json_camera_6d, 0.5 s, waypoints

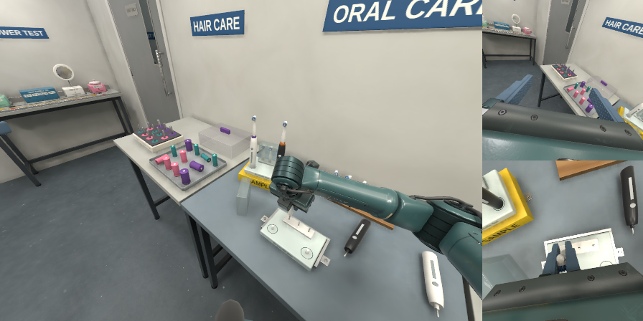R 164 140 544, 30 54 79, 75 37 -54, 12. L -484 -48 295, -16 -39 91, 98 -13 12, 110. Base. Head -3 34. Camera 519, 0 -82 -57
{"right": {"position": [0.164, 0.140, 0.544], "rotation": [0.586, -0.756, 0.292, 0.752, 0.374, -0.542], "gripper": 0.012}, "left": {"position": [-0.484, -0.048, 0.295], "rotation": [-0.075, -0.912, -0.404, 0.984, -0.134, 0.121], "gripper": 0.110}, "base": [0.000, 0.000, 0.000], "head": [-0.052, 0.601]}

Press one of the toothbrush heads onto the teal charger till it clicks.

{"right": {"position": [0.166, 0.146, 0.550], "rotation": [0.586, -0.755, 0.293, 0.753, 0.375, -0.541], "gripper": 0.000}, "left": {"position": [-0.483, -0.048, 0.295], "rotation": [-0.075, -0.912, -0.404, 0.984, -0.134, 0.121], "gripper": 0.110}, "base": [0.000, 0.000, 0.000], "head": [-0.051, 0.601]}
